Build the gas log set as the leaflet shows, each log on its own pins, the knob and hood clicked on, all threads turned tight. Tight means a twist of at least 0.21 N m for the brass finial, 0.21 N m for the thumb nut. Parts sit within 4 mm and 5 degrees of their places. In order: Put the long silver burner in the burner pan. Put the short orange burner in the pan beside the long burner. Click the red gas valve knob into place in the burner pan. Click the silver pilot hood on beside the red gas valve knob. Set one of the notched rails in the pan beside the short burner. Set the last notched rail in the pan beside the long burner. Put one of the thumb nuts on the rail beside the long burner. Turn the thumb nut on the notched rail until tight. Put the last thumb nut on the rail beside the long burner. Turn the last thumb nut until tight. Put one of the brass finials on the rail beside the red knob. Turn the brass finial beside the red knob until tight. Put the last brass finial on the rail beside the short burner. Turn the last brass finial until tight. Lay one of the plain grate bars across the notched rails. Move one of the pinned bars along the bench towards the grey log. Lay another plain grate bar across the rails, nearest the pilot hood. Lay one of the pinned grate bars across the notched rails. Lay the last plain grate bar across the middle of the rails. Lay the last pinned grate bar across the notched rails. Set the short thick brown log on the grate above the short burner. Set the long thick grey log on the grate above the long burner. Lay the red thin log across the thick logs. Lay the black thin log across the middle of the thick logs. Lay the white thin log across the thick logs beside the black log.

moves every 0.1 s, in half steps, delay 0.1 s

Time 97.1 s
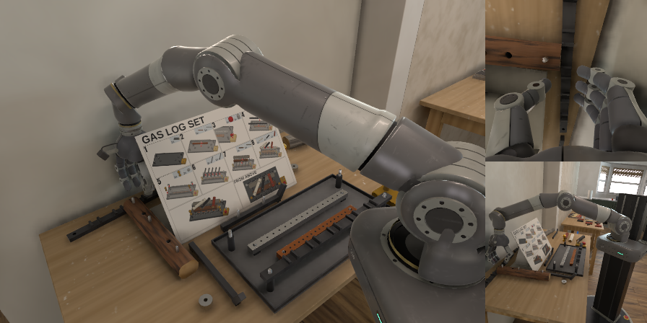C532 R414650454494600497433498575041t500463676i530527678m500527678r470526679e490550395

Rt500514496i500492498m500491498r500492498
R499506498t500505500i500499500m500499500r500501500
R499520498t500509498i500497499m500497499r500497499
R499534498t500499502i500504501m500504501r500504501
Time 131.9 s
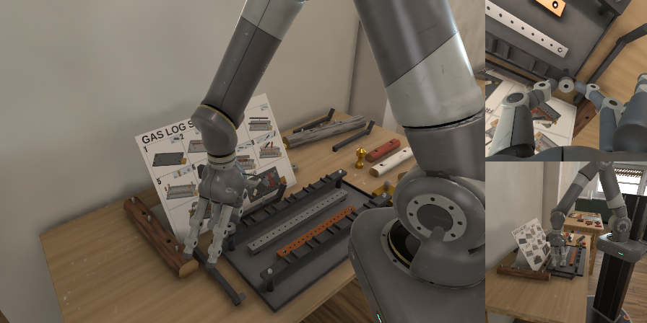C532 R482643399500600499462499408030t500472676i530625657m500526677r470625657e532494371

Rt500504500
Rt500504500m500501500
Rt500500501m500499500
R500500500500516500500t500505498i500497503m500490497r500498502
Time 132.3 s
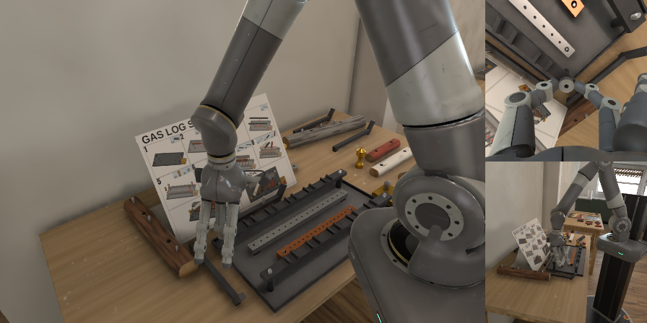C532 R482643399500600499476499403026t500475676i530625657m500525678r470625657e533494372

R500500500500558500500t500511496i500493506m500481494r500494505
R500500500500596500500t500515494i500493506m500478491r500493506
R500498500500610500500i500492506m500479492r500492506
R501498502500612500500t500515495i500492506m500479492r500492506
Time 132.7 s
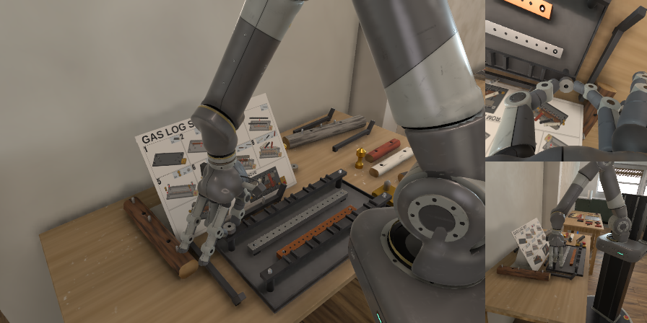C532 R482644399500600499423499436022t500476675i530618663m500522677r470618663e531494369

R501498502500612500500i500492506r500492506
R500498500500612500500i500492505r500492505
R498498501500612500500i500492505r500492505
R498498501500610500500i500492505r500492505
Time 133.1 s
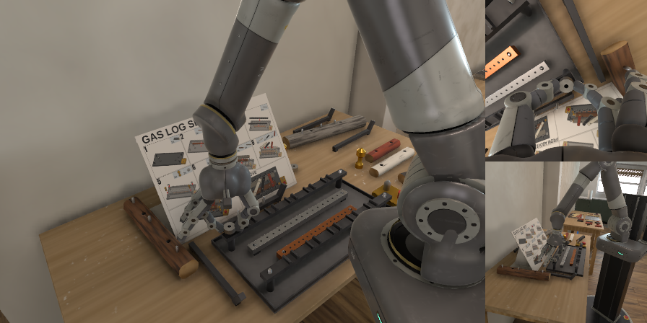C532 R482644399499600499400499507022t500476675i530609669m500522677r470609669e528494365

R501498502502610499500i500492505r500492505
R501500502502612499500i500493504r500492504
R499500503500612500500
R499498503500610500500
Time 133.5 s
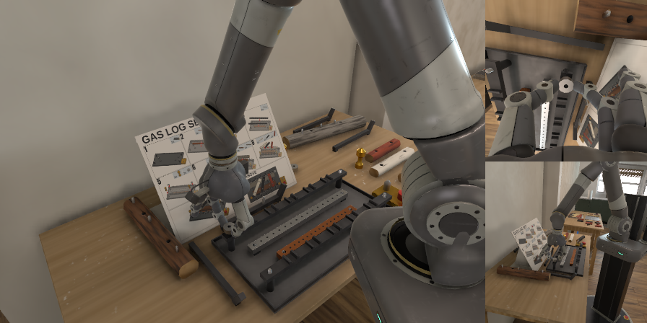C532 R483644399499600500450499587022t500476676i530599675m500521677r470598675e524494358

R499498503500610500500i500498500r500496501
R499500503500612500500
R501500502500612500500i500498501
R501500502502612499500i500497501
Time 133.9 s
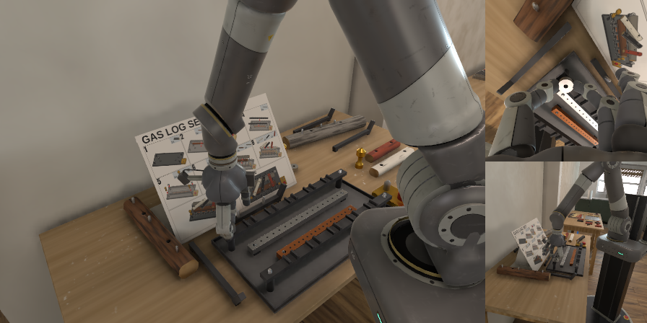C532 R483644399500600500523500597022t500476676i530597675m500521677r470595676e520495353

R499500503502612499500
R499500503500612500500
R501500502500610500500
R501500502499610498500t500510496m500487495
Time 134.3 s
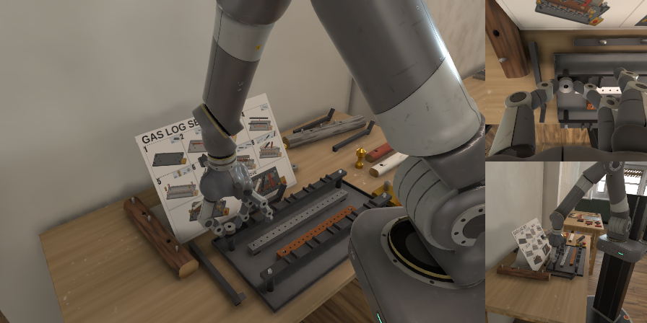C532 R483644399500600500594500535022t500476676i530594676m500521677r470594676e513498344

R501500502499612498500t500502499m500497499e469520463
R499500503502598499500t500499500m500501500
R501500502502554499500t500497500m500502500
Rt500496500m500502500
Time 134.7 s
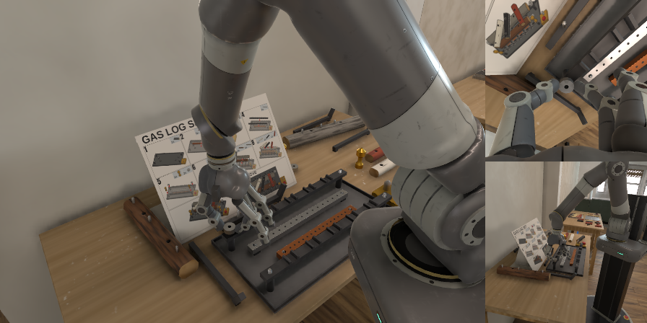C532 R482644399501600500596499471025t500475676i530594676m500524678r470594676e508502337

Rt500494500i500504498m500504500r500504498
Ri500517491m500505500r500514493
Ri500520489m500503500r500522488
Ri500517490m500502500r500520488
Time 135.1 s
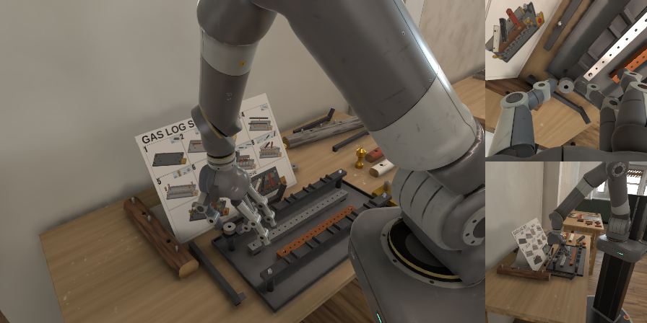C532 R483644399501600500595499469035t500470676i530604672m500528678r470603672e508502337

Ri500514490r500514490
R499500498i500511492r500509492
Ri500508493r500507494
hold
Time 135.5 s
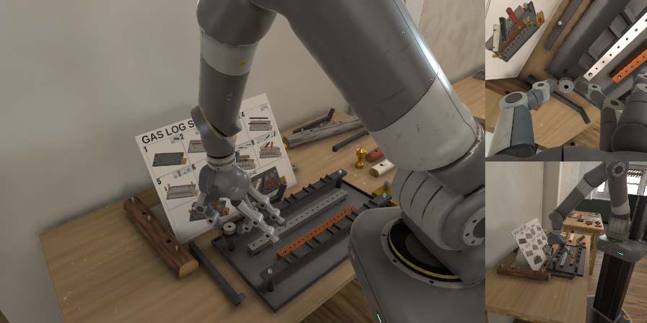C532 R482644399501600500595499469037t500469676i530622659m500529678r470622659e508502336

Ri500502498
hold
R502500499500466500500
R503500501500418500500
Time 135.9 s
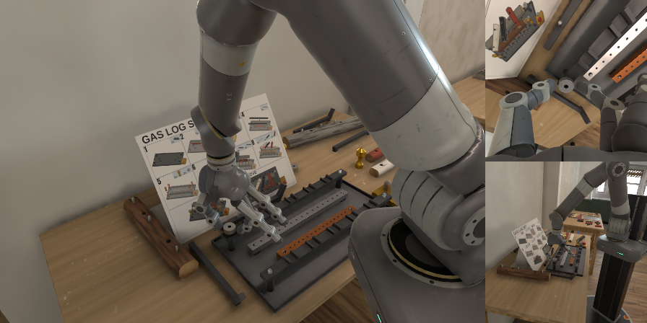C532 R483644399501600501596499473037t500469676i530624657m500529678r470625657e508502336

R503498501498394501500
R501498502498390501500
R501500502500388500500
R500500500500388500500
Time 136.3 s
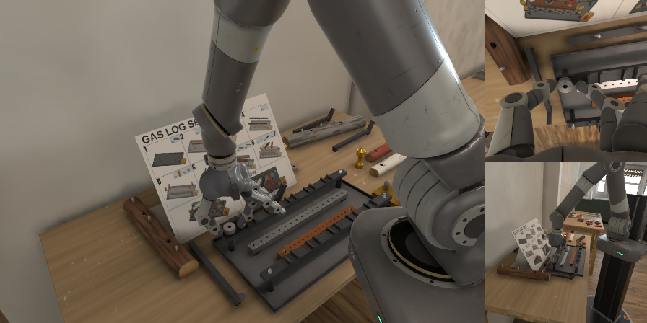C532 R483644399501600501580499560037t500469676i530624657m500529678r470625657e515497347

R500498500500388500500
R501498502500388500500
R500500500498388501500
R500500500498390501500
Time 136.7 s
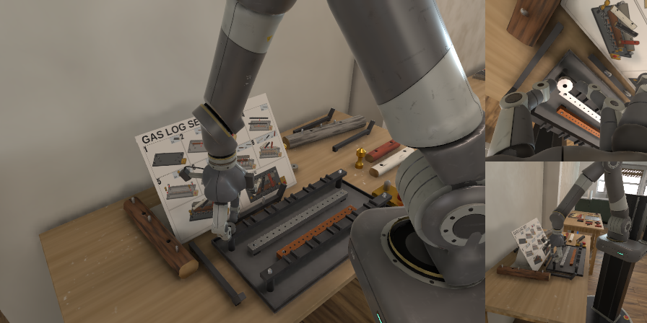C532 R483644399500600501505499600037t500469676i530624657m500529678r470625657e521495354

R500500500500390500500
R500500500500388500500
R500500500500388500500
R500498500500390500500
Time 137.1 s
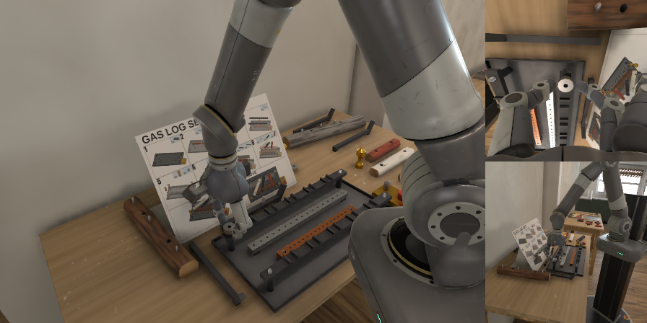C532 R483644399500600501434499575037t500469676i530624657m500529678r470625657e524494359

R500498500500390500500
R500500500500388500500
R500500500499388498500
R500500500499390498500
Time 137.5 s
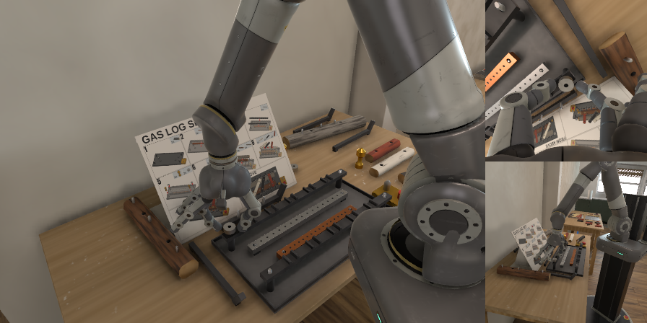C532 R482643399500600500401500487037t500469676i530624657m500529678r470625657e529494365

R500500500498390501500
R500500500498388501500t500502500m500499500
R502500499500388500500t500505500m500496500
R500500500500390500500
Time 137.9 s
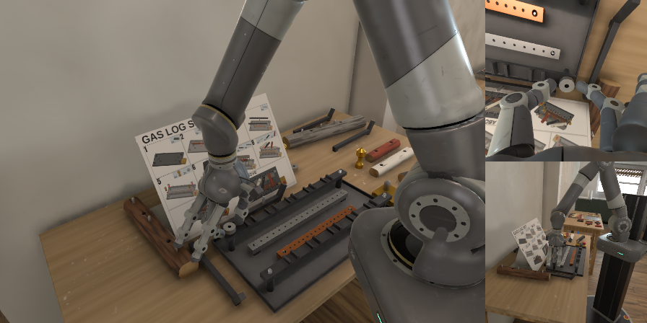C532 R483643399500600500446500416034t500470676i530624657m500528678r470625657e532494370

R500500500500424500500t500505500m500496500
R501500502500470500500t500505500m500496500
Rt500505500m500501500
Rt500505500m500501500
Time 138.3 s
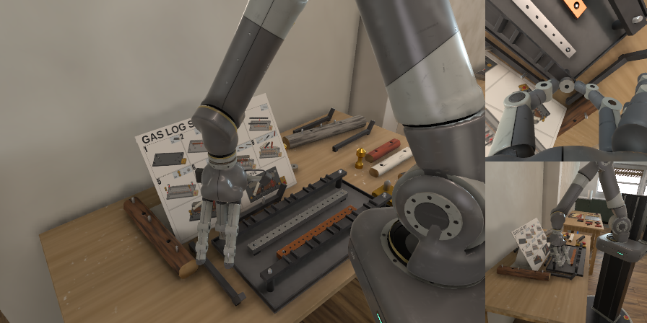C532 R483643399500600500478500402026t500476676i530624657m500525678r470625657e534494372

Rt500501500m500498500
Rt500506498i500496503m500488497r500496504
R499500498500514500500t500511495i500493506m500479493r500493506
R499500498500558500500t500514494i500492506m500477491r500493506
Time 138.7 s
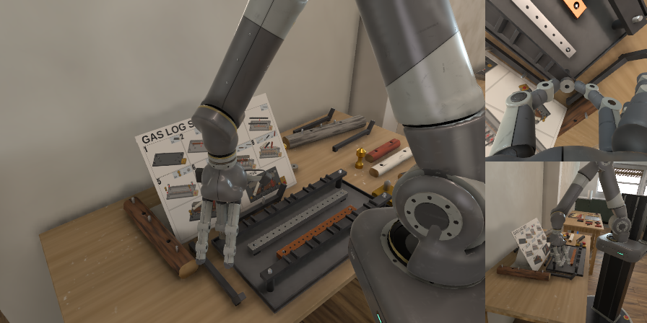C532 R483643399500600500476500403023t500477676i530622658m500524678r470623658e534494372

R500498500500596500500i500492506r500492506
R500498500500610500500t500515494i500492506m500477491r500492506
R498498501500612500500i500492505r500492506
R498498501500612500500i500492505r500492505
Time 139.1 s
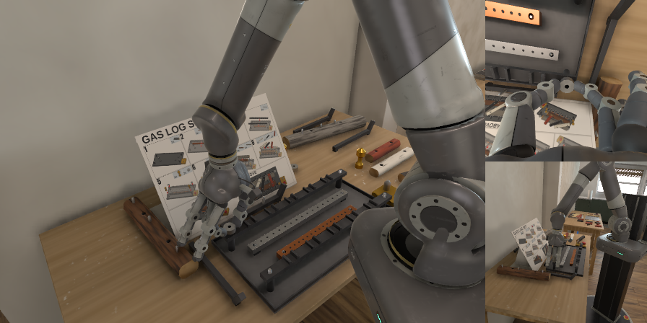C532 R483644399500600499418499443022t500478675i530613666m500523677r470614666e531494369

R499498503502612499500i500492505r500492505
R499498503502612499500i500492504r500492505
R499498503500612500500i500492504r500492505
R500498504500612500500t500514495i500493504
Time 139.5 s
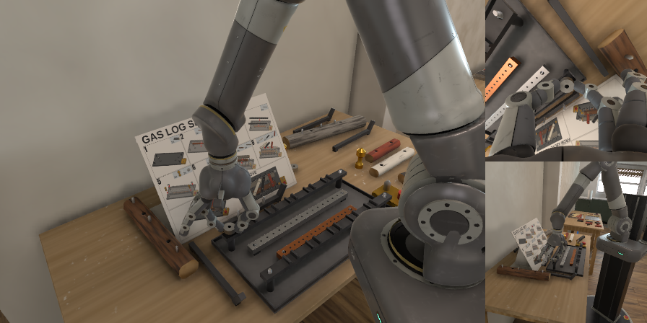C532 R483644399500600500407500536022t500478675i530602672m500523677r470603673e527494362

R500498504502612499500
R500498504502612499500i500496503m500478492
R500498504500612500500i500496502
R502498506500612500500
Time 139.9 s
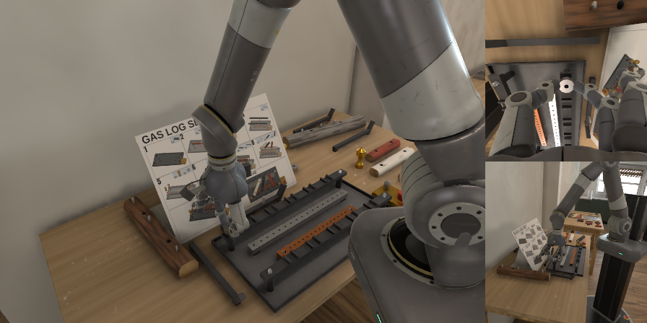C532 R482644399500600500468500595022t500477676i530597675m500522677r470600675e523495357

R502500504502612499500
R502500504502612499500
R503498503500612500500
R503500503500612500500
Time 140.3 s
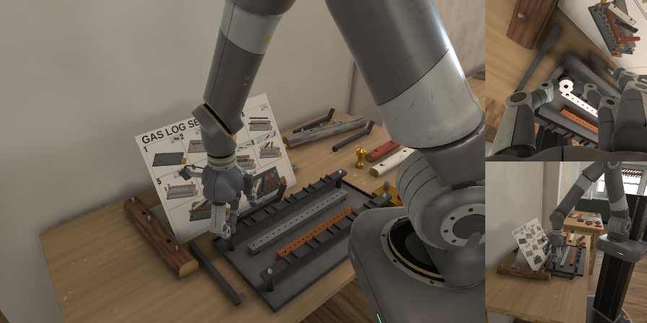C532 R482644399500600500552500585022t500476676i530595676m500521678r470600675e518496350

R503500503500612500500
R503500503499612498500
R503500501499610498500t500511496m500486495
R503500501502612499500t500502499m500497499
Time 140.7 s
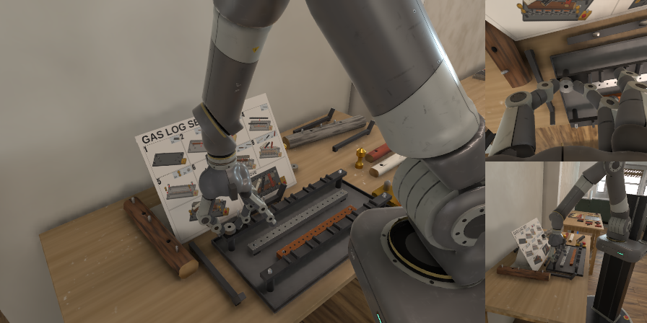C532 R482644399500600499599500515022t500476676i530595676m500522678r470600675e512499343

R503500501502598499500t500499500m500501500
R503500501499554498500t500497500m500502500
Rt500497500m500503500
R503500501500500500500t500494500i500504498m500505500r500503498
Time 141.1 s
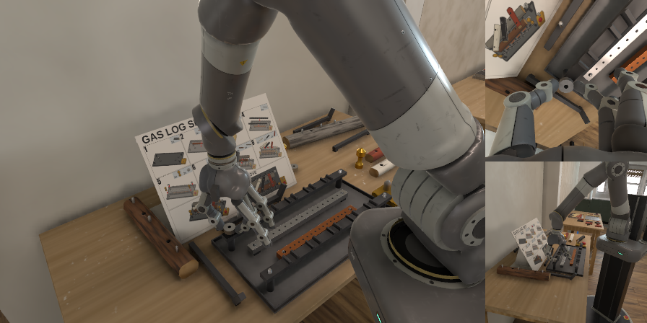C532 R483644400501600500595499470028t500473676i530595676m500524678r470600675e508502337

Rt500494500i500515492r500514491
R499500498t500496500i500520489r500515490
Ri500520488r500516489
R500500500500498500500i500515489r500513490
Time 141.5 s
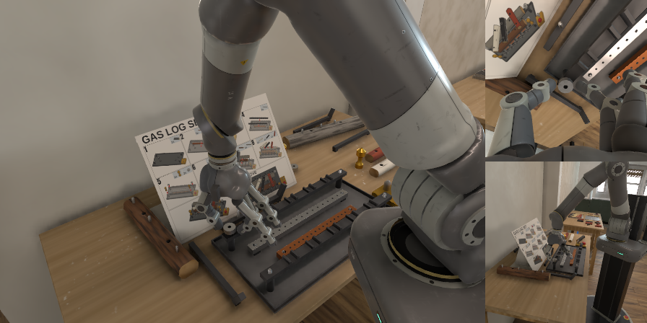C532 R483644399500600500595500470037t500468676i530614666m500528678r470614666e508502337

R500500500500466500500i500510492r500510492
R500500500500420500500
R499500503500394500500i500505496r500503497
R499498503500388500500i500503497r500502498
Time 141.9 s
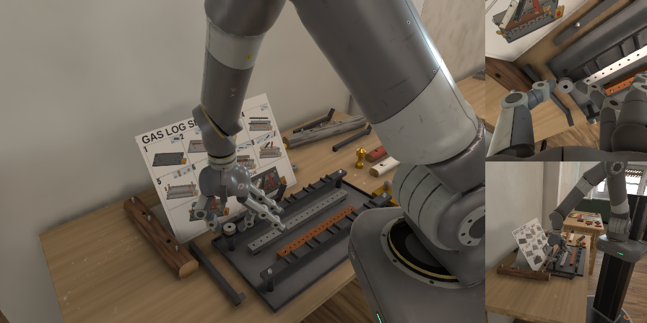C532 R483644399501600500599499511037t500468676i530622659m500529678r470623658e510500340

R500498500500388500500i500502498
R500500500500390500500
R500500500500390500500
R497500499498390501500
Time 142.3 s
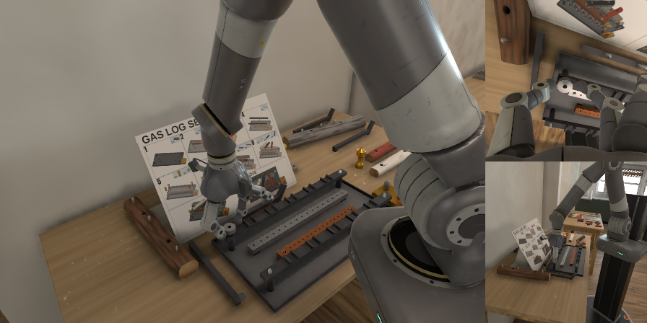C532 R482644400501600501547499589037t500468676i530624657m500529678r470624657e518496350

R499498498498388501500
R500500500500388500500
R500500500501390502500
R500500500498390501500
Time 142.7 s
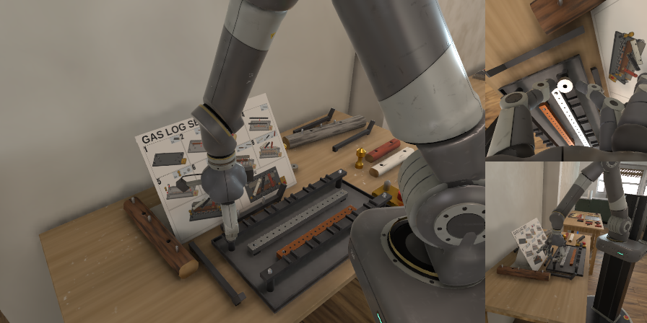C532 R482644399500600501462499593037t500468676i530624657m500529678r470624657e523495357

R502500499500390500500
R500500500500388500500
R500498500500388500500
R500498500498390501500
